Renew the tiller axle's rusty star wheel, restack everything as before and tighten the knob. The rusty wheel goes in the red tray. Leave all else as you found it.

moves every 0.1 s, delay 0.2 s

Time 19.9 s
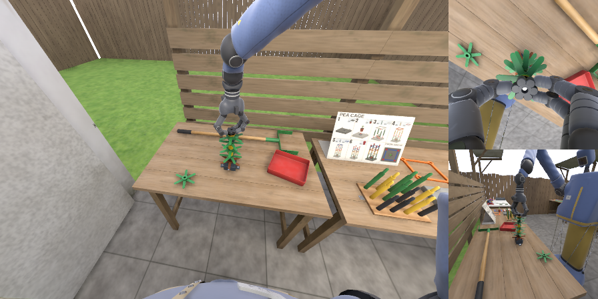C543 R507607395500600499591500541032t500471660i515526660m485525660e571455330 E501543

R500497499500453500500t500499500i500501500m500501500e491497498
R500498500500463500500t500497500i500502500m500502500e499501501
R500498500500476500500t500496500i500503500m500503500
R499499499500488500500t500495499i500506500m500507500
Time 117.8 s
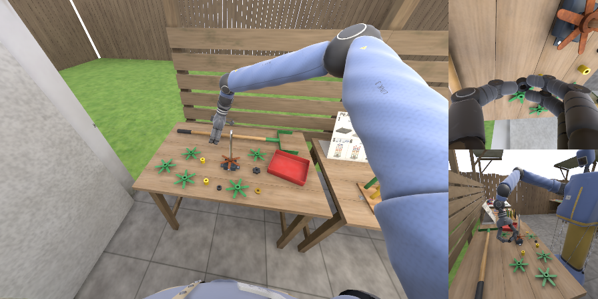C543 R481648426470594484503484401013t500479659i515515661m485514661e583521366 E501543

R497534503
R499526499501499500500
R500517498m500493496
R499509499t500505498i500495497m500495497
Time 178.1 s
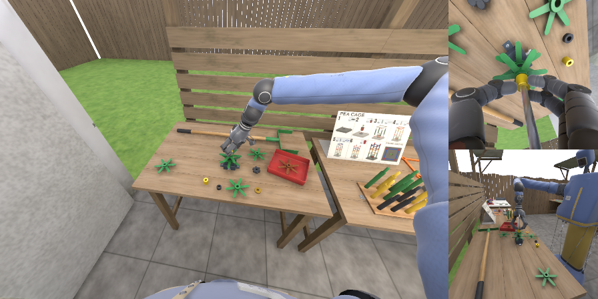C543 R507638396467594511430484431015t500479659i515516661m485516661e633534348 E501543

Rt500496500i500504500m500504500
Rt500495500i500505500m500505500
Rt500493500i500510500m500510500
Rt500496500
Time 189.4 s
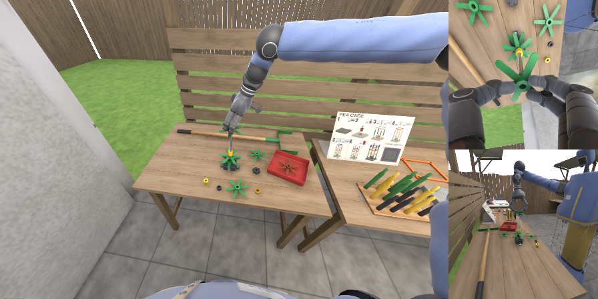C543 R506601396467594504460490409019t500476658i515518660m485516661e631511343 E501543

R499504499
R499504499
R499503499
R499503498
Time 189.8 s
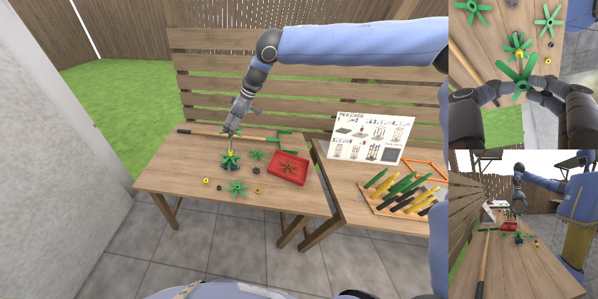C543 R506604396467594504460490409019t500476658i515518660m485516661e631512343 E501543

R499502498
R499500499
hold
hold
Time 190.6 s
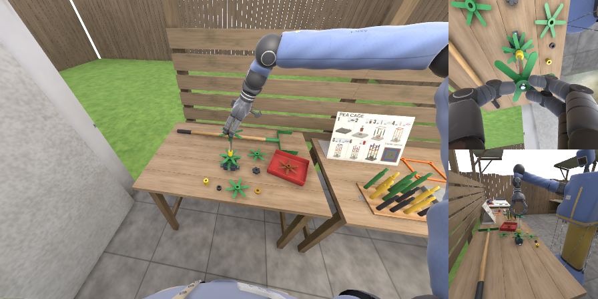C543 R506607396467594504460490409018t500476658i515518660m485515661e631514344 E501543

R499528498e501516504
R499528498e500515504
R499528498e501517504
R499527499e499518505
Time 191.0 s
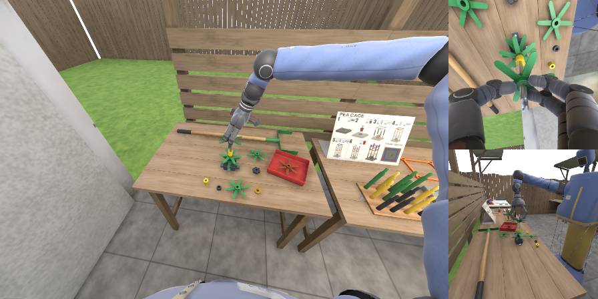C543 R506617396467594504460490409017t500476658i515518660m485515661e631520346 E501543

R499526499e501517504
R499521499
R499514498
R499507499t500511495i500489495m500491495
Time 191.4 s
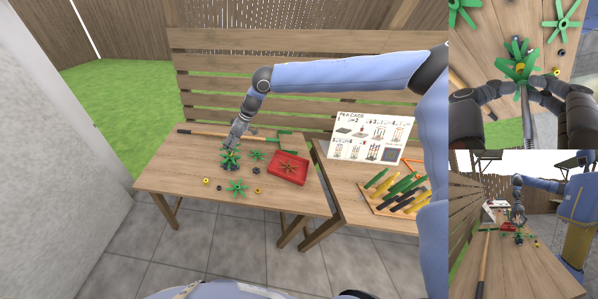C543 R506630396467594504460490409017t500476658i515518660m485515661e630526348 E501543

R499503499t500504498i500496498m500497498
R499501499t500499500i500501500m500501500
Rt500498500i500502500m500502500
Rt500496500i500504500m500504500
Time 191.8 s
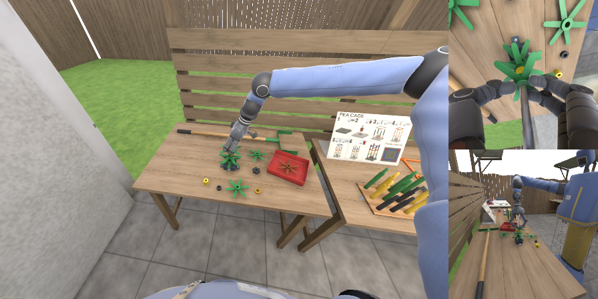C543 R506634396467594504460490409018t500476658i515518660m485515661e630529349 E501543

Rt500495500i500505500m500505500
Rt500489502i500512500m500515499
Rt500489502i500513500m500512499
Rt500490503i500512500
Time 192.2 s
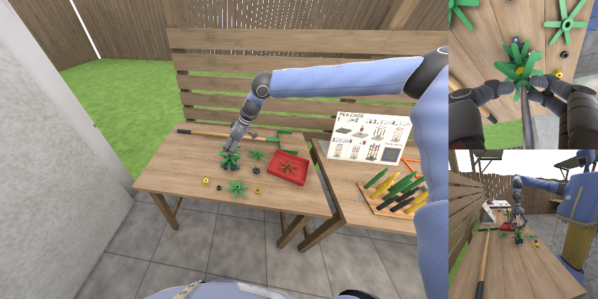C543 R506634396467594504460490409025t500472658i515521660m485519661e630529349 E501543

R499500499t500493503i500509501
R499499499t500501500i500501501
R501495498t500503500i500497501
R502488498t500504499
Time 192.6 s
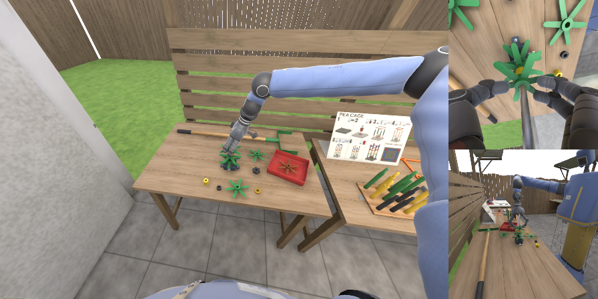C543 R506634396467594504460490409044t500464659i515533659m485529660e631529349 E501543

R501479499t500503500
R497473500t500502500
R487476502499500500500
R478481504e481490509
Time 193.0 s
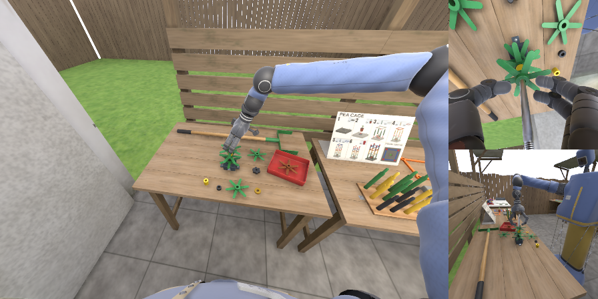C543 R507629395467594504459490409040t500467659i515530660m485530660e632527347 E501543

R471487503e476492512
R467491499t500503500i500497500m500498500e477494512
R464498491t500503499i500498499m500498499
R462503484500500500500t500502500i500498500m500498500
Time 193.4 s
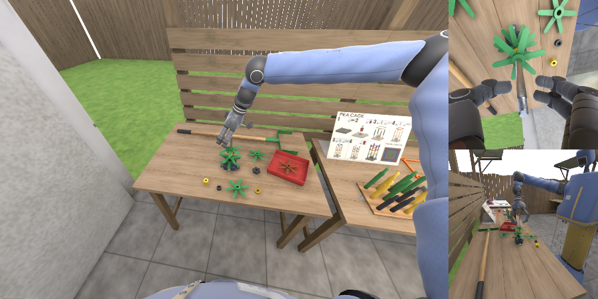C543 R498621397467594503460489409039t500468659i515530660m485530660e625522350 E501543

R462511475t500503499i500497499m500497499
R463518468t500501500i500499500m500499500
R469526463499499501500t500502499i500498499m500498499e482518512
R477532462t500499501i500501501m500500501e487522510
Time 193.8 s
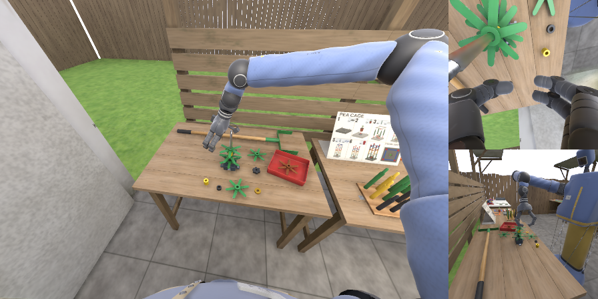C543 R482624389467595503459489409033t500472658i515527660m485527660e614523356 E501543

R486537463e493526508
R493541465i500501501m500501501e498529506
R498542472e499532505
R500539480e503529503
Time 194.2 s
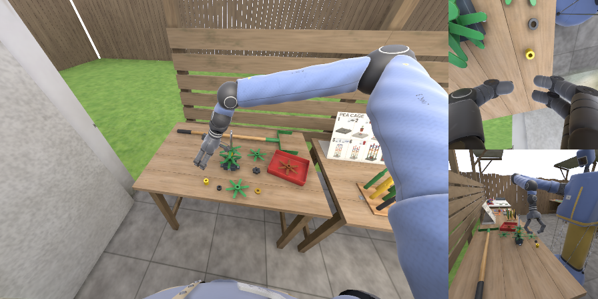C543 R474637376467594502460488409032t500472659i515527660m485527660e607531361 E501543

R501531489499500500500
R500519495
R499507498
hold
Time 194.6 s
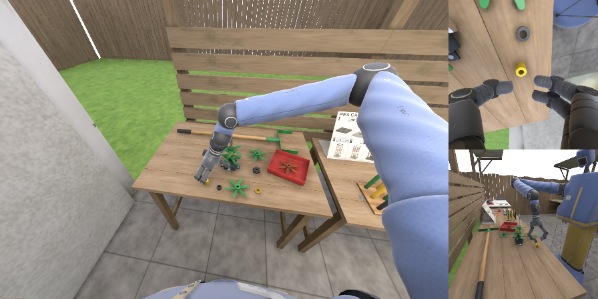C543 R474654367467594501460487409033t500471659i515527660m485527660e606541363 E501543

hold
hold
hold
R499506500
R499513501500500501500
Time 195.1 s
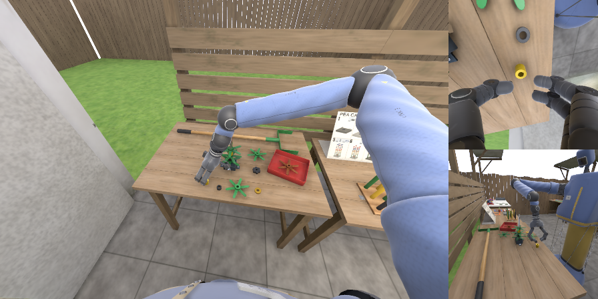C543 R474655367467594501460487409033t500471659i515527660m485527660e606543363 E501543

R500519500
R500519499t500505500i500496500m500496500
R499515499t500506500i500495500m500495500
R499509499i500495500m500495500
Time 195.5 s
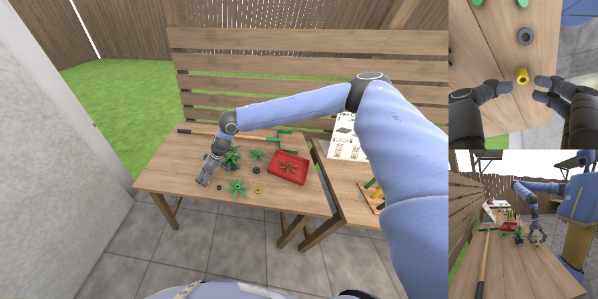C543 R474661367466594501460486409033t500471659i515527660m485527660e606547363 E501543

R499503499i500495500m500495500
Rt500502500i500495500m500495500
Rt500502500i500495500m500495500
Rt500503500i500495500m500495500
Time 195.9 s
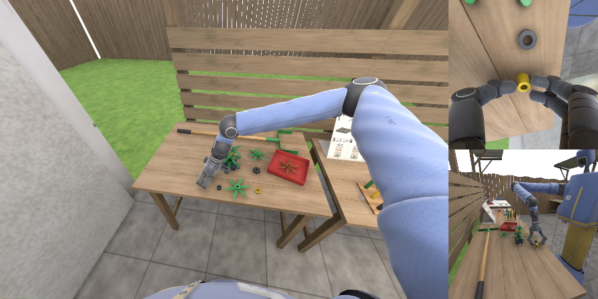C543 R474665367466594501460486409022t500477659i515522660m485521660e606551363 E501543

Rt500504500i500495500m500495500
Rt500504500i500495500m500495500
Rt500500499i500499499m500499499
Rt500502497i500498498m500498498
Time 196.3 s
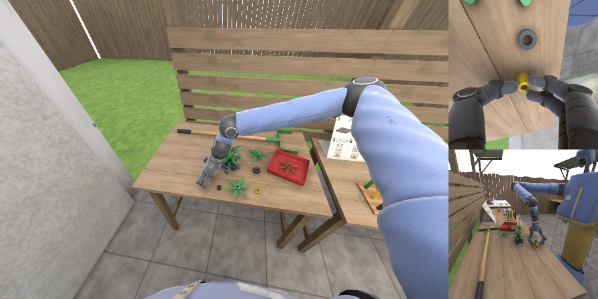C543 R474665367466594501460486409014t500480660i515517661m485516661e606551363 E501543

Rt500505496i500496497m500496497
Rt500507496i500494497m500494497
Rt500506497
Rt500507497i500493497m500493497
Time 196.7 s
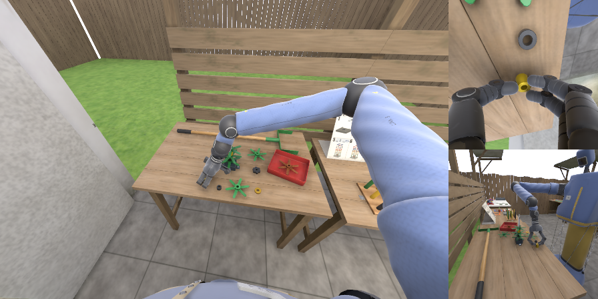C543 R474665367466594501460486409013t500480658i515516660m485516660e606551363 E501543

R499498499
R499495499e499494500
R499491499e500492499
R499482500
R500473499
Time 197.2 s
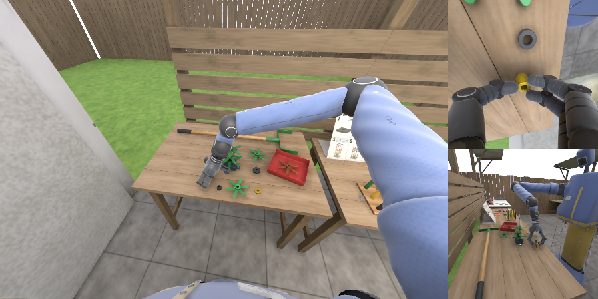C543 R474665367466594501460486409013t500480658i515516660m485516661e606550363 E501543

R500457503500502500500
R500452505499503500500e506469495
R501448510499503500500
R503447514500503499500
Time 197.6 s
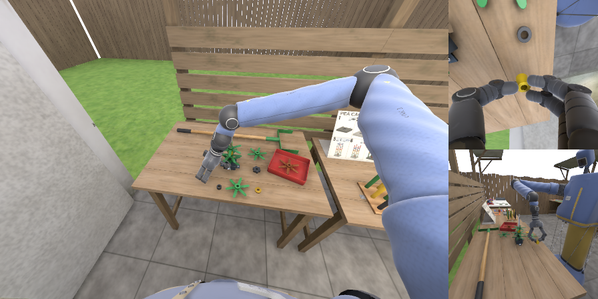C543 R474652367466594501459486410013t500480658i515516660m485516661e607541362 E501543

R507447517500503499500
R509447518499503500500e514468488
R513448518499503500500
R516449519500503500500
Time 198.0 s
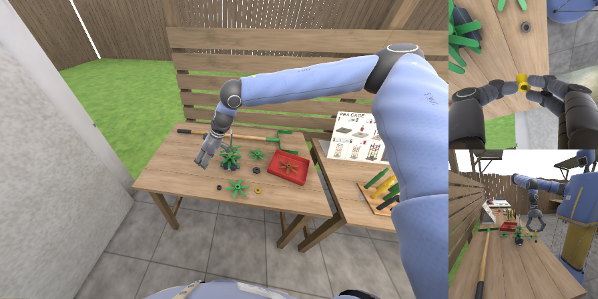C543 R476631373466594503455486412013t500480658i515516660m485516661e610528359 E501543

R519451519500502500500
R522453519500502500500e519477483
R527457520499503500500e521479482
R531461520499503500500
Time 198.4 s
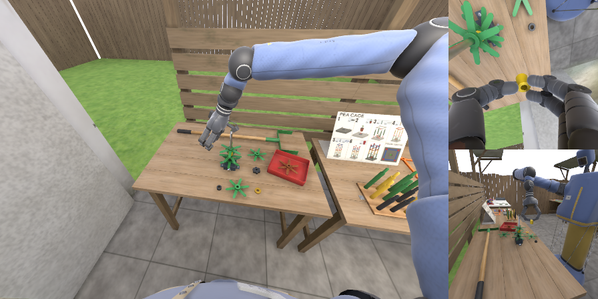C543 R483610381465594503452485414013t500480658i515516660m485516661e617516353 E501543

R536470522500503500500
R537481521500503499500
R530496516499504499500
R520508510500504500500
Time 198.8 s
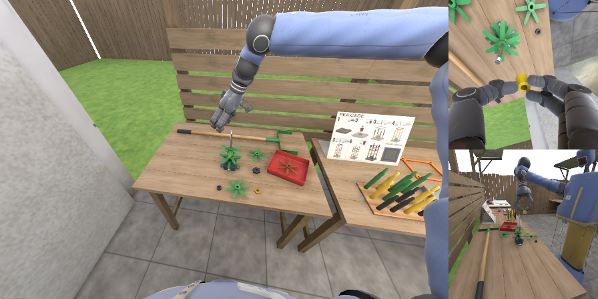C543 R497594391465593504448484416013t500480658i515516660m485516661e627509345 E501543

R509513505e508508497
R503510501
R499504499500500499500
hold
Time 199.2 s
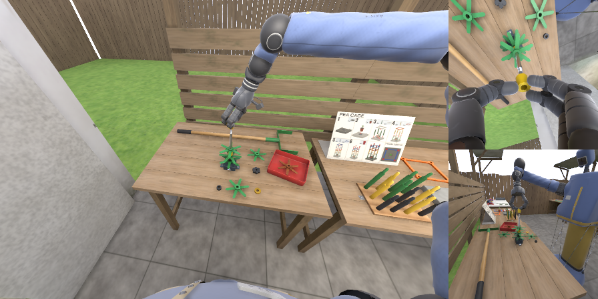C543 R506595396465593505444484418013t500480658i515516660m485516661e633511341 E501543

hold
Rt500506498m500493496
R499500498
R499502498
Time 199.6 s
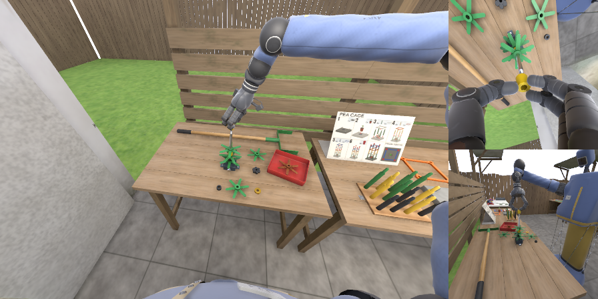C543 R507597396465594505444484418013t500480658i515516660m485516661e633511342 E501543

R499503497
R500504498
R499504498
R499505499
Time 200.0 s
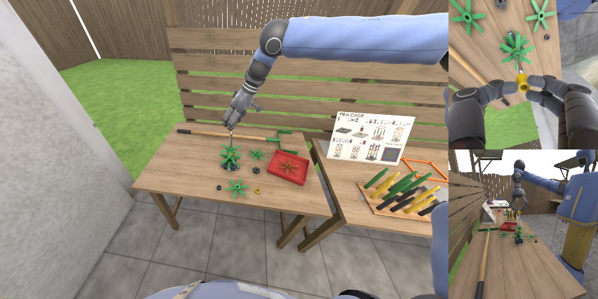C543 R507598396465594505444484418013t500480659i515516660m485515660e633512342 E501543

R499504499
R499504499
R498504499
R498505499
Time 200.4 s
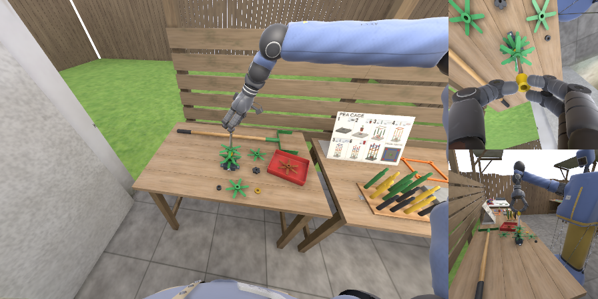C543 R507600396466594505444484419013t500480659i515516660m485515660e633513342 E501543

R499505498
R499504498
R499503499
hold
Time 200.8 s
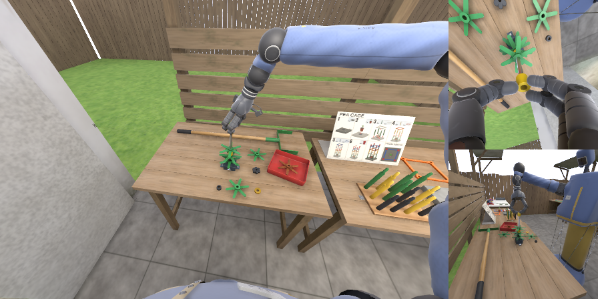C543 R507603396466594505444484418013t500480659i515516660m485515660e633515343 E501543

hold
hold
R499505499
R499512499
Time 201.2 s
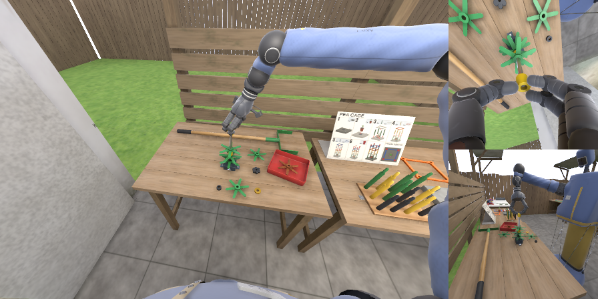C543 R507604396465594505444484418013t500480659i515516660m485515660e633516343 E501543

R499520499
R499525499e503514503
R499530498e502516504
R499529498e502518504
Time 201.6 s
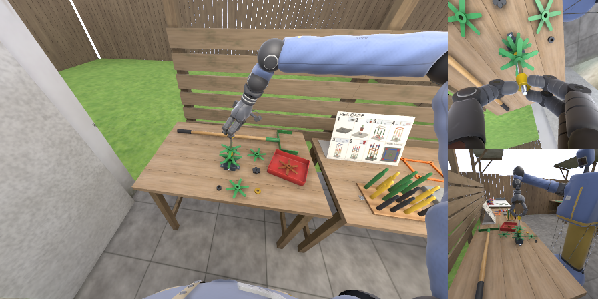C543 R507611396465594505444484418013t500480659i515516660m485515660e633518344 E501543

R499527498e503517503
R500523499
R499515499500500500500
R499508499t500505498i500495498m500494497
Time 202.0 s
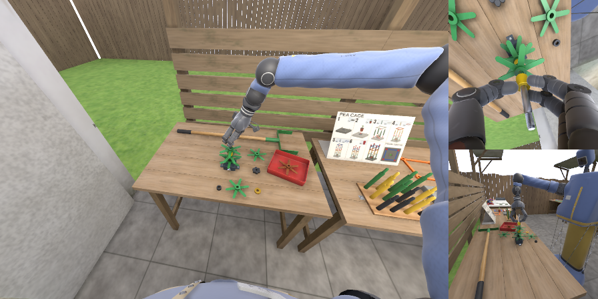C543 R507623396465594505444484418013t500480659i515515660m485515660e633525346 E501543

R499503499t500502499i500498499m500498499
Rt500499500i500501500m500501500
Rt500497500i500502500m500502500
R499500499t500496500i500504500m500504500
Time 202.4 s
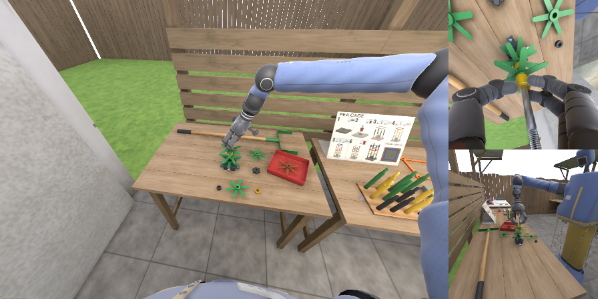C543 R507627396465594505444484419013t500480659i515515660m485515661e633528346 E501543

Rt500495500i500505500m500505500
Rt500493500i500510500m500511500
Rt500495500
Rm500506500
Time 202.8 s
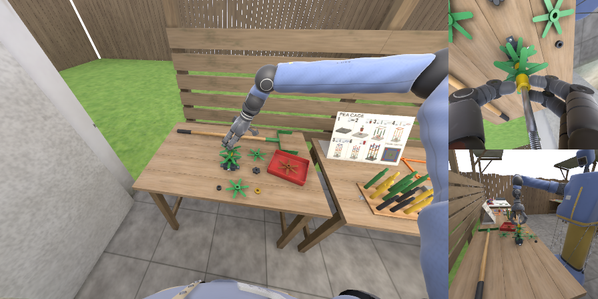C543 R507627396465594505444484419022t500475659i515520660m485520661e633528346 E501543

hold
hold
R501492497t500498500i500502500m500502500
R503485495i500503500m500503500
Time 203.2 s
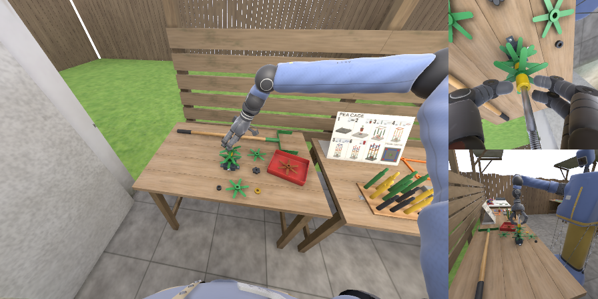C543 R507627396465594505444484419033t500471659i515527660m485527661e633528346 E501543

R506480490500501500500
R508481484501502499500
R509490477
R509500471501501498500e514497489
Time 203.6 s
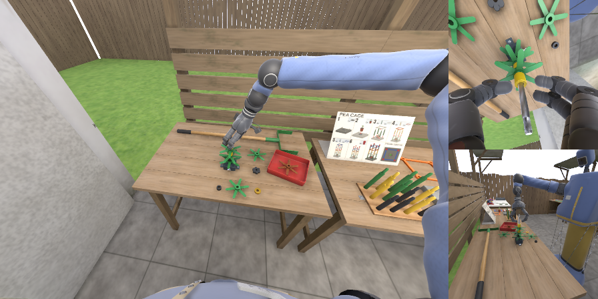C543 R509621393465594506444484419037t500469659i515529660m485530661e636526344 E501543

R509511467501502498500
R508519465
R506530462500502499500
R505537462500502498500
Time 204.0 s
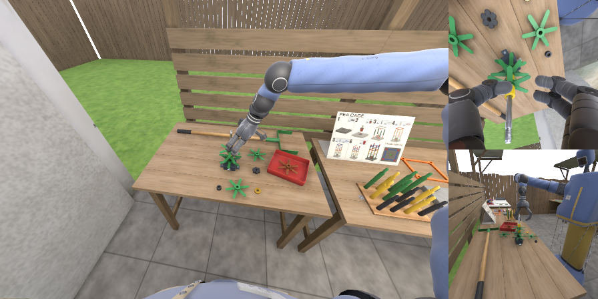C543 R513622383467594508441487420038t500469659i515530660m485530661e641524340 E501543

R502542463501502498500e503523502
R499545465501502498500e500524505
R498544471501502499500e499527505
R498540478501501499500
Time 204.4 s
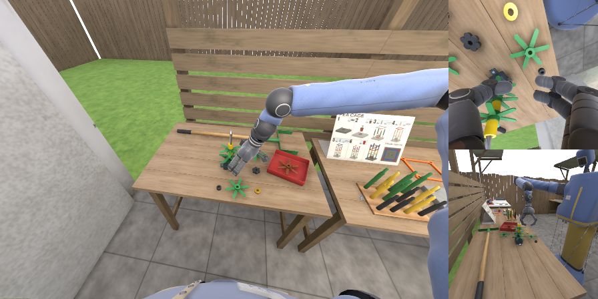C543 R515640366470595511438489422038t500469659i515530660m485530661e644533340 E501543

R498531486501501499500
R498519493
R499509497
hold
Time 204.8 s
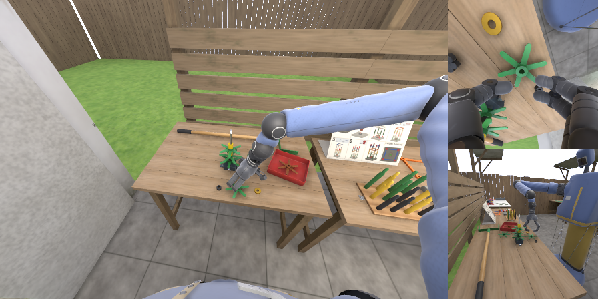C543 R515654358472595512437491423038t500469659i515530660m485530661e642543343 E501543

hold
hold
R499501499500499499500
R499504500500497499500
R498511500500494500500
